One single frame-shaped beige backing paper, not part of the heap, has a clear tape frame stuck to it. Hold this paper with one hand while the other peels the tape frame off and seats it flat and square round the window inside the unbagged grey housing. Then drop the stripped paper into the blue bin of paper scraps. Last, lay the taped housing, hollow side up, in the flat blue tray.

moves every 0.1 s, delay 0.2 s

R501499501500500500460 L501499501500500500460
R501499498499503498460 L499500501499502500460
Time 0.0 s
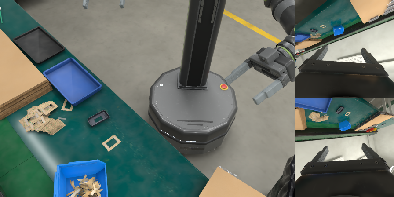C551 R464631447490542410598486483110e453580562 L558640369422539452533461414110e610632466

R501498494497507495460 L495501502497505499460
R501496489496511492500 L491502502495507498500
R500496485494514489500 L488503502493510498460
R499496481493517487460 L486504504491512498460
R499496479492519485460 L484503504490513498460
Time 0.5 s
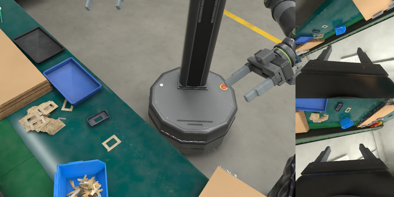C551 R464630443483539410593476472087e458587562 L554641369419538456526456414076e610631465

R500495479490520483460 L483502504489514498460
R501495479489520482463 L483502505489514499500
R501495480489519482500 L484501506488513500500
R500495480489518482500 L485501506488513500500
R500496480489518482500 L485500506487513501500
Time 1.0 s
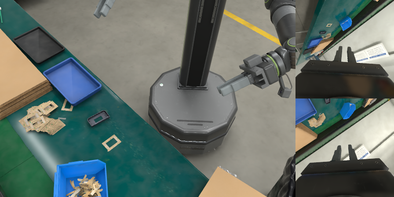C551 R464628431461532414566444450016e478612553 L545643371410533471503439421016e608629459

R500496480489518482500 L485499506487512502500
R501496480488517481500 L486498506487511502500
R501496480488517481500 L487497506487511502500
R501497481488516481500 L488497506486511503500
R501497480487516481500 L488497506486510504500
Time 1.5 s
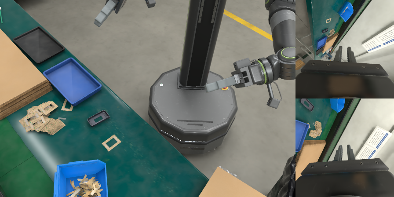C551 R463627419445531423523416450014e495628534 L537643374405526485489421439016e606626454

R501496480487516481500 L489496506486510505500
R502496480488516481500 L489495506485509505500
R502497480488516481500 L490494505485508505500
R502498480487516481500 L490494506485508506500
R502497480487515481500 L491493506485507507500
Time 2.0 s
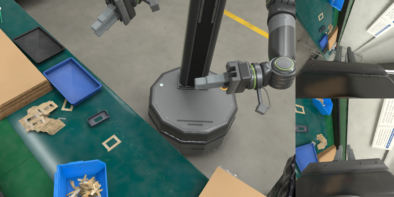C551 R463625408434536434478407472014e503636513 L530641376401515497487407465016e604622448

R503497480487515480500 L492493505486506507500
R503497479488515480500 L493493504487505506500
R503498479488515480500 L494495504489504505500
R503498479488515480500 L496495503491502504500
R503497478488515480500 L498496503494501503500
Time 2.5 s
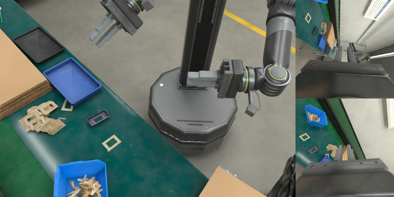C551 R464624396432546444441420506014e503636492 L525638378400503507496400492016e602618443

R504497478489516479500 L499497503496501502500
R504497477489516479500
R505497476489515479500
R505498476490515479500
R505497476491516479500
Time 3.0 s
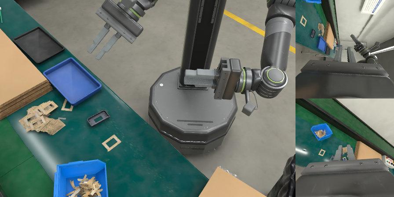C551 R465624383437561452423452541014e496632472 L523637379400500508500400500016e601617441

R505497475492516479500
R505497477493514482500
R504497481494511485500
R504497486496509488500
R503498490497507491500
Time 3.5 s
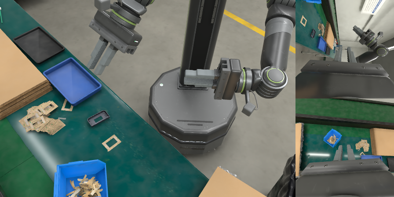C551 R467623369449575458427489568014e489623454 L523637378400500508500400500016e601617441

R503498495498504494500
R502498499
hold
hold
hold
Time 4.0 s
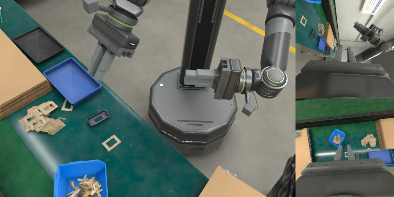C551 R468623365455579459433500574014e486619449 L523637379400500508500400500016e601617441

R501499501
R502499501 L502498502
R502498502 L503497503
R502498502
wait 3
R501501501 L501501502
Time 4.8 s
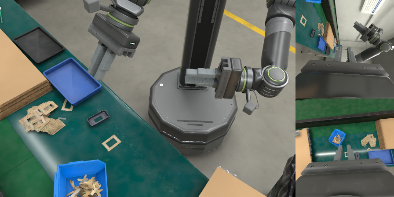C551 R468622365455579459433500574014e486619449 L524637379400500508500400500016e601618442

R501505501e501505499 L501505502e500503496
R501510502e501511498 L501509502e500509496
R501514501e500515498 L501513501e500514496
R501517501e501518498 L501517501e500516496
R501521501e501520499 L501522501e501517495
R501524501e502522501 L502525502e501516493
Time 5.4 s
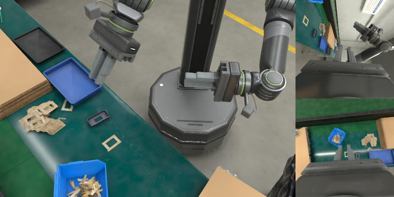C551 R468627365455579459433500574014e486623449 L524641379400500508500400500016e601622442

R501522501e502520500 L502522502e501516495
R502518501e501519499 L501518502e500516496
R502517501e501519498 L501517501e500516496
R501519501e501519498 L501518501e500517495
R501518501e500519498 L501518501e500518496
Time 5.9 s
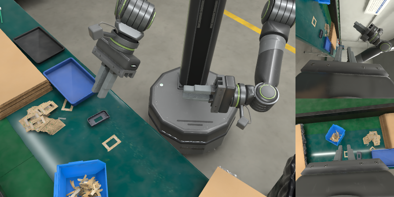C551 R468640365455579459433500574014e486635449 L524654379400500508500400500016e601632441

R501519501e500520498 L501519502e500518497
R501518501e500519498 L501518502e500518497
R501519501e501520499 L501519502e500517496
R501518501e500519498 L501518502e500517496
R501518501e500519498 L501517501e500518496
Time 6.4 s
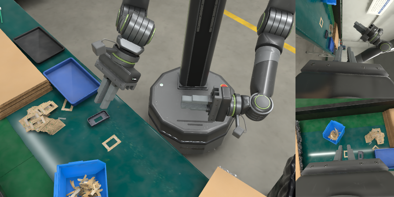C551 R468651365455579459433500574014e486646449 L524665379400500508500400500016e601643441

R501519501e500520498 L501519501e500518496
R501520501e501520499 L501520502e500518496
R501519501e501519499 L501519502e500518497
R501518501e501519499 L501518502e500517496
R501517501e500519498 L501518501e500517496
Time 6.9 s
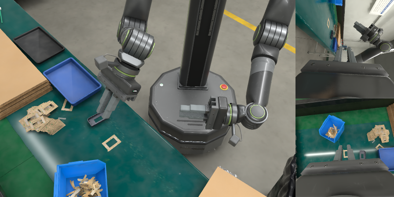C551 R468662365455579459433500574014e486657449 L524676379400500508500400500016e601655441

R501519501e500520499 L501519501e500518496
R501519501e500520499 L502519501e501519497
R501519501e501520499 L502519502e501518497
R501518501e501519499 L501519502e500517497
R501519501e501519499 L501519502e500517496
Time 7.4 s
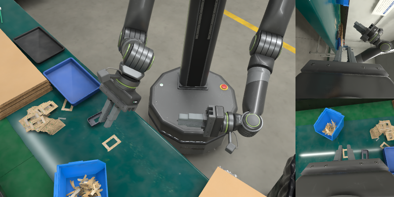C551 R468673365455579459433500574014e486668449 L524687379400500508500400500016e601666441

R501518501e500519499 L501517501e500517496
R501517501e500519498 L501516501e500518497
R501515501e500518497 L501515501e500519498
R501512501e499516496 L501512502e500518499
R500507501e499510497 L501507502e500511498
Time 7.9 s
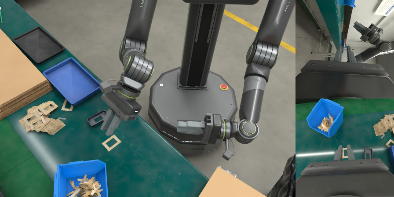C551 R468684365455579459433500574014e486679449 L524698379400500508500400500016e602677441

Le500502497
hold
hold
L501500501
hold
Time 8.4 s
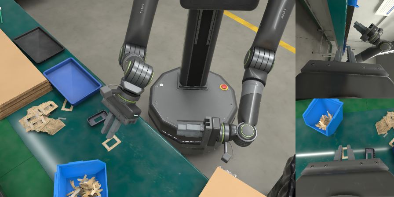C551 R468687365455579459433500574014e486683448 L524702379400500508500400500016e601682442

R501501501500500500496
R498505499
R494511496
R491516494501500499500
R490519494
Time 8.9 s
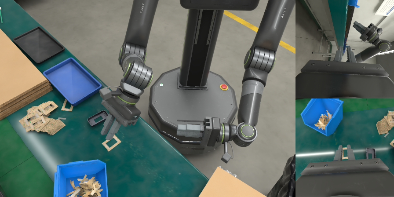C551 R467689364455579459433500574014e486684449 L524702379400500508500400500016e601682442

R492516495501500499500
R495513497
R498510498
R500509500
R500505501
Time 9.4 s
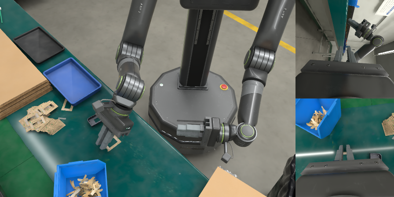C551 R463698361456581461433500574010e483683450 L524702379400500508500400500016e601682442

R500501501
hold
hold
hold
hold
R501498501
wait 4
R501500500
R501501500
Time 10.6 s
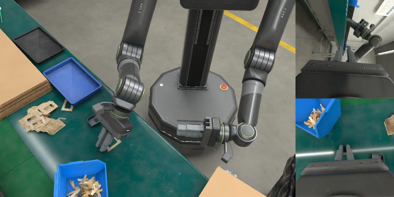C551 R463700361456581460433500574010e483684450 L524702379400500508500400500016e601682442

R501501501
R500502501
R500502501
R501502501
R501504501
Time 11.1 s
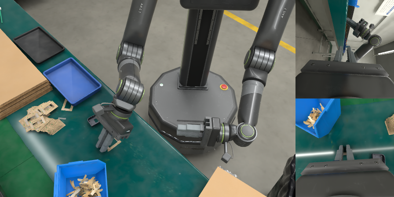C551 R463701361456580460433500574010e483684451 L524702379400500508500400500016e601682442

R501499501
hold
hold
hold
hold
